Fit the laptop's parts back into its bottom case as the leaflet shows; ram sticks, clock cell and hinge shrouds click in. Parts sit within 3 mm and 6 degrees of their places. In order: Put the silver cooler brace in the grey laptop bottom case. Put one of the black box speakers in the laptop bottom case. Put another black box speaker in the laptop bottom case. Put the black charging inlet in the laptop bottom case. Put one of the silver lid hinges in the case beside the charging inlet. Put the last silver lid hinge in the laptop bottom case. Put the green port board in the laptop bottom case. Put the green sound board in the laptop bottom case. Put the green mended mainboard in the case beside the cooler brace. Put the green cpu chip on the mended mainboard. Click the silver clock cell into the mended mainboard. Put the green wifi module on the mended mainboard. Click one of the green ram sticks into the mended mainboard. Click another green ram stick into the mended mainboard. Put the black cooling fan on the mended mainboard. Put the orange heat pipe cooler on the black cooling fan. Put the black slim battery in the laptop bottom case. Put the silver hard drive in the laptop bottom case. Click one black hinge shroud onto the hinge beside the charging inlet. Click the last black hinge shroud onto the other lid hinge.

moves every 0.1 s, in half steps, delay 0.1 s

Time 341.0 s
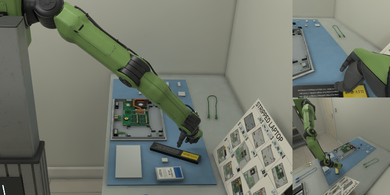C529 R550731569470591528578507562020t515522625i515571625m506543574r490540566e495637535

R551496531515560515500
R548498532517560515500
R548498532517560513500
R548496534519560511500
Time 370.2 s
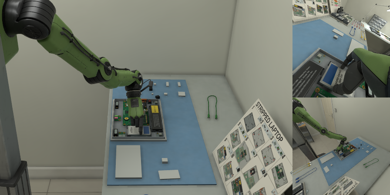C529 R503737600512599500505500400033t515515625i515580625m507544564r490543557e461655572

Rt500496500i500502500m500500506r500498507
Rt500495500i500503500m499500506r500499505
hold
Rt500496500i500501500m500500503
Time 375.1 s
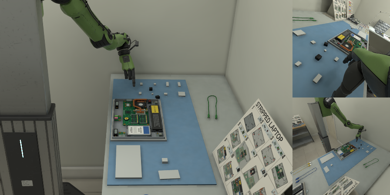C529 R490732706515599501519498402072t515488623i515605624m506543574r490540566e454658668

hold
hold
hold
hold
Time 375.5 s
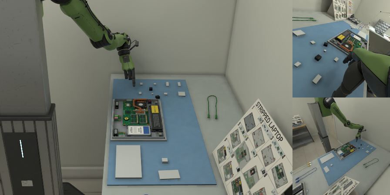C529 R490732706515599501519498402072t515488623i515605624m506543574r490540566e454658667

hold
hold
hold
R514504497502488502500t500505501i500496501
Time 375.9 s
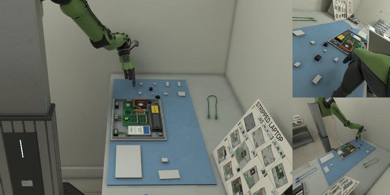C529 R490732706515599501519498402072t515488623i515605624m506543574r490540566e454658667

R530506493502476504500t500515501i500485501
R545508488502464508500t500516500i500484498
R551506488502454508500t500513495i500487493
R553504485502446508500t500511489i501487483
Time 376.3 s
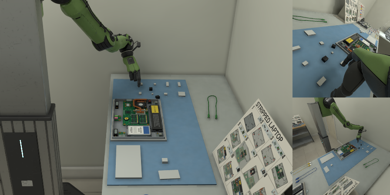C529 R497733704510599505538501407048t515503624i515589623m506543574r490540566e457659663

R551500484500442506500t501511484i501489486
R547500486498440504500t501510487i501490491
R541500486496440504500t501512493i501490498
R535502488496442502500t501510498i501494500
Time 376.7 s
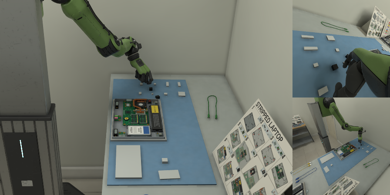C529 R508733701503600506577502436024t516519607i517572608m506543574r490540566e465661648

R529504489496442500500t501510500i501495500
R525508489496442500500t500500499i500499500
R521510489494442500500t500498499i501496498m500500498r500501499
R517510489494446498500t500500499i500497500m499500500r500500501
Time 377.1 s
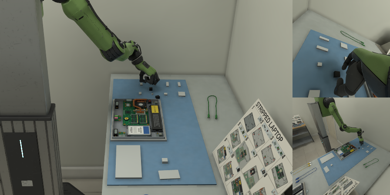C529 R514735699501600503596500474016t517524606i517568608m506543574r490540565e470660637

R511508489496452498500r500500501
R506506490496462498500t501504501m500500501
R504504494496474498500t500502500i500497499
R502504498498486500500t500505498i501494497m501500497r500500497
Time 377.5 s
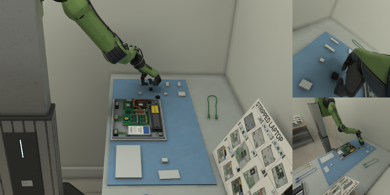C529 R516736697502600499600498502012t517527607i517565608m506543574r490540566e473659630

R500502500500494500500t500500499i500499499m500501500r500501500
R500500500t500500501i499502501m500500501r500500501
hold
Rt500500501i500502501
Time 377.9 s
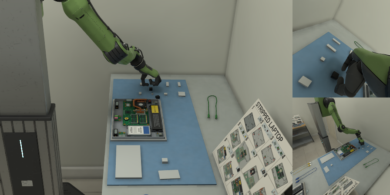C529 R516737697502600499600498505010t517528606i518564607m506543574r490540566e473659629

hold
R500502500
R500510506500500502500
R499520512502500504500
R501522512502500504500
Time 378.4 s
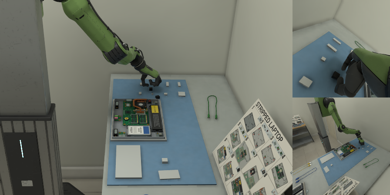C529 R516739698501600500600499505011t517529607i518566608m506543574r490540566e472659631

R500520504
R500512500500500502500
hold
hold
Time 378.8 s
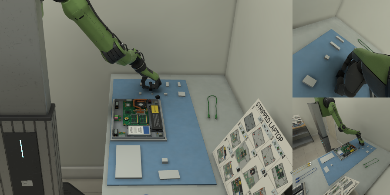C529 R516742699499600500600501505011t517529607i518566608m506543574r490540566e471660633

hold
Rt500505500i500495500
hold
Ri500495500
Ri501495500
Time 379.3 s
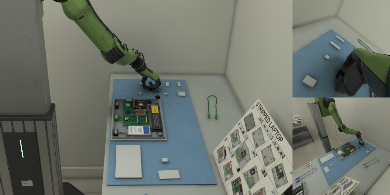C529 R516742699499600500600501505005t517533607i518561608m506543574r490540566e471660633

Rt500499499i500498499r500500499
Rt501501498i501497498m500500497r500500497
R500498500
R500492500500500498500t501504498i501496498m500500497r500500497
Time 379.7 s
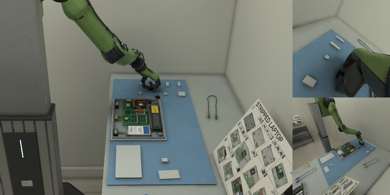C529 R516741699499600500600501505005t518532606i518560608m506543572r490540564e471660633

R500484500m500500497r500500497
R500478500498500498500m500500497r500500497
R498474502498500496500m500500497r500500497
R498470502498500496500
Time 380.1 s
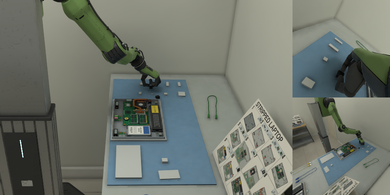C529 R516738699501600499600499505004t518532606i518560608m506543569r490540561e472660632

R500476500m500500497r500501498
R500488500498502498500
hold
Rm500501498r500501499
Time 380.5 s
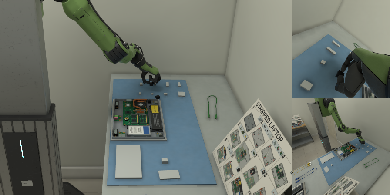C529 R516734699503600499600497504004t518532606i518560608m506543566r490541559e474658631

hold
B496500497
B484500489
B468501479
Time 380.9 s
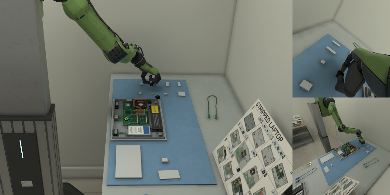C529 R517734698503600498600497503005t518532606i518560608m506544564r490542558e474658630

R500498490 B455501469
B448502465
R500498492 B449502466
B457501472
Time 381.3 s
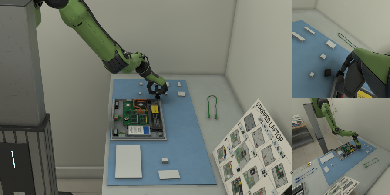C529 R525734664503600498600497494005t518532606i518560608m506544564r490542558e476658606

B472501482
R497500512 B488500492
hold
R500502508
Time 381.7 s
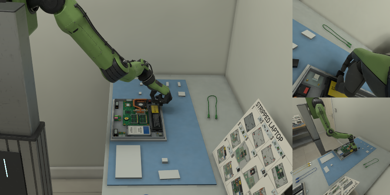C529 R527734648503600499599497490005t518532606i518560608m506544564r490542558e476658587

hold
hold
R498498500500498500500
R493494524504492500500
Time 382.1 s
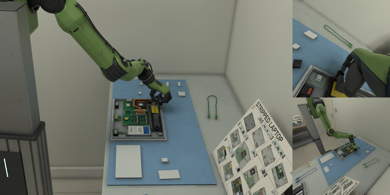C529 R527734649502600498599497490005t518532606i518560608m506544564r490542558e476659588

R486492547506486502500
R479496551506482504500
R476504541504482504500
R483504525502488502500
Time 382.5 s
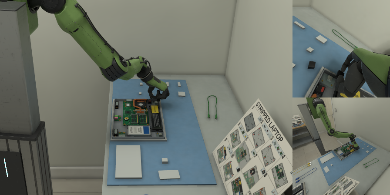C529 R523734658500600502600500502005t518532606i518560608m506544564r490542558e474660590

R491502512500494502500
hold
hold
R500500500502500500500
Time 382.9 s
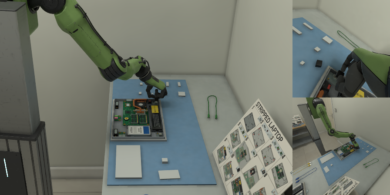C529 R522734660499600502600501504005t518532606i518560608m506544564r490542558e473660591

hold
hold
R500508502500498502500
R500516506
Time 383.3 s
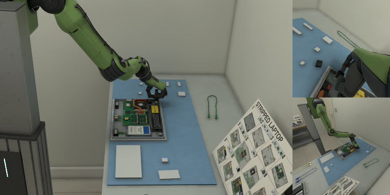C529 R522734660499600503600501505005t518532606i518560608m506544564r490542558e473660591

R500520506502498502500
R500520502502500502500
R500518498500500502500
R500512500
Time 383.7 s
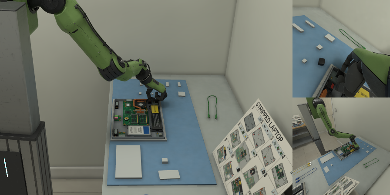C529 R522738661497600503600503506005t518532606i518560608m506544564r490542558e472661593

hold
hold
R500500500500500500500t499503498
hold
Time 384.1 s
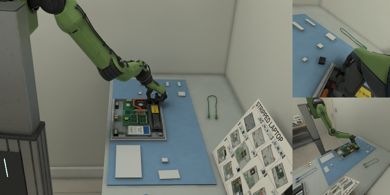C529 R522739661497600503600503506005t518532606i518560608m506544564r490542558e472661594

Rt499502499i500496499
Rt500501500i500499500
Rt501499500i500501500
Rt501498500i500502500
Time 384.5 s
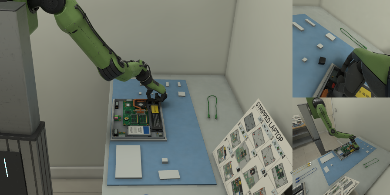C529 R522739661497600503600503506005t518532607i518560608m506544564r490542558e472661594

Rt501497500i500503500
Rt500498500
Ri500502500
hold
Ri500501500
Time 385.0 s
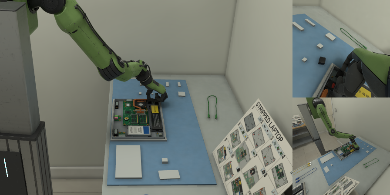C529 R522739661497600503600503506009t518529606i518563608m506544564r490542558e472661594

R500494500498500500500
R500488500494500500500
Rm500499503r500499503
Rm500500506r500499505
R500500500t499500500i499500500m500500506r500499506
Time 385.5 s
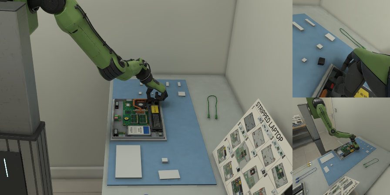C529 R522738661497600500600503506009t518529606i518564608m506544565r490542558e472661595

Rm500500506r500499505
Rm500500504
hold
Rt500505500i501495500m500500502r500500501
